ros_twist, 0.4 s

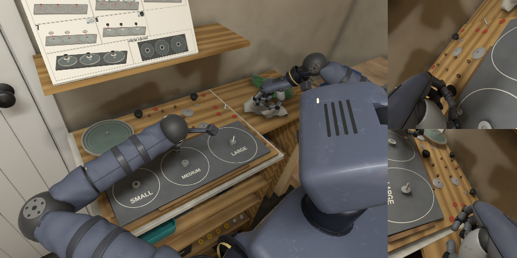R 454 -338 121, 0 0 -100, 78 62 0, 8, tips 17 31 106, 18 63 108, 6 43 74, -10 40 66, -22 39 60. L 486 26 83, 7 -4 -100, -88 47 -8, 0, tips 17 -36 106, 20 -52 108, 7 -45 63, -10 -42 56, -22 -42 52. Base. Camera 11 306 671, 59 -43 -68, -55 -84 5

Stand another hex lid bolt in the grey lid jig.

right_twist: {linear: {x: 0.000, y: 0.000, z: 0.000}, angular: {x: 0.00, y: 0.00, z: 0.00}}
right_gripper: {position: 0.008}
right_thumb: {thumb_x: 0.000, thumb_y: 0.000, thumb_z: 0.000}
right_index: {index_x: 0.000, index_y: 0.000, index_z: 0.000}
right_middle: {middle_x: 0.000, middle_y: 0.000, middle_z: 0.000}
right_ring: {ring_x: 0.000, ring_y: 0.000, ring_z: 0.000}
right_little: {little_x: 0.000, little_y: 0.000, little_z: 0.000}
left_twist: {linear: {x: -0.088, y: -0.005, z: 0.016}, angular: {x: -0.01, y: -0.03, z: -0.26}}
left_gripper: {position: 0.000}
left_thumb: {thumb_x: 0.000, thumb_y: 0.000, thumb_z: 0.000}
left_index: {index_x: 0.000, index_y: 0.000, index_z: 0.000}
left_middle: {middle_x: 0.000, middle_y: 0.000, middle_z: 0.000}
left_ring: {ring_x: 0.000, ring_y: 0.000, ring_z: 0.000}
left_little: {little_x: 0.000, little_y: 0.000, little_z: 0.000}
cmd_vel: {linear: {x: 0.000, y: 0.000}, angular: {z: 0.000}}
